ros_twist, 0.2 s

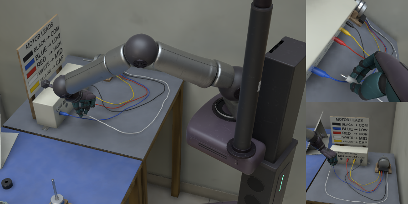R 587 223 67, 3 1 -100, 26 -97 0, 6, tips 14 37 124, 23 58 126, 6 56 125, -10 41 57, -21 40 52. Base. Camera -471 1088 1157, 50 -61 -62, -78 -62 -1

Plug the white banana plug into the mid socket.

twist: {linear: {x: 0.121, y: -0.075, z: -0.041}, angular: {x: -0.01, y: -0.02, z: -0.12}}
gripper: {position: 0.000}
thumb: {thumb_x: 0.000, thumb_y: 0.000, thumb_z: 0.000}
index: {index_x: 0.000, index_y: 0.000, index_z: 0.000}
middle: {middle_x: 0.000, middle_y: 0.000, middle_z: 0.000}
ring: {ring_x: 0.000, ring_y: 0.000, ring_z: 0.000}
little: {little_x: 0.000, little_y: 0.000, little_z: 0.000}
cmd_vel: {linear: {x: 0.000, y: 0.000}, angular: {z: 0.00}}
